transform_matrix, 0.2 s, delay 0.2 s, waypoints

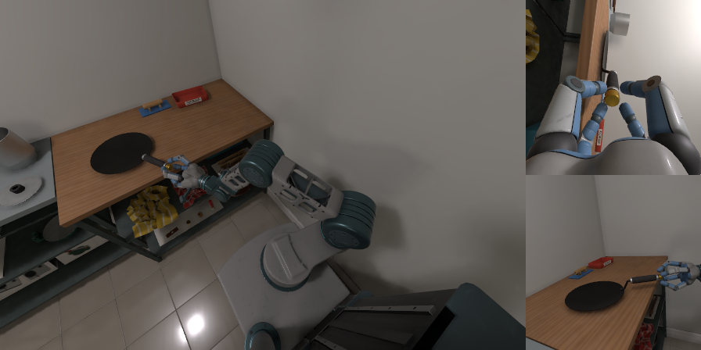R 612 181 54, 85 53 0, 33 -52 79, 38, tips 0 -28 157, 29 0 157, 0 28 157, -28 0 157. Base. Camera 0 123 664, 49 -32 -81, -55 -83 0
matrix: -0.421 0.328 0.846 0.612 0.667 -0.520 0.533 0.181 0.615 0.789 0.001 0.054; gripper: 0.038; thumb: 0.000 -0.028 0.157; index: 0.029 0.000 0.157; middle: 0.000 0.028 0.157; ring: -0.028 0.000 0.157
base: 0.000 0.000 0.000

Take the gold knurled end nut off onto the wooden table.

matrix: -0.007 0.532 0.847 0.613 0.011 -0.847 0.532 0.182 1.000 0.013 0.001 0.052; middle: 0.000 0.029 0.157
base: 0.000 0.000 0.001
